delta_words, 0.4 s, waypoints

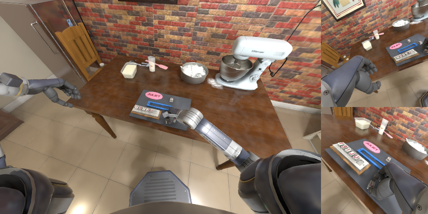R 47 567 344, -30 95 -1, -5 0 100, 10, tips 15 28 124, 15 62 126, 7 43 74, -10 40 66, -22 39 60. L -367 340 299, 26 97 -2, -20 3 -98, 30, tips 15 -24 124, 21 -69 125, 4 -69 125, -12 -70 122, -28 -72 109. Base. Camera 601, 0 79 61, 100 0 0

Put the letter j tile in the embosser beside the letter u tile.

R down 2 close 10t501513496i502486495m500500497r500500497l501501498 L right 0 open 1t500500500i500500499m500500500r500499500l500500500 B500500500
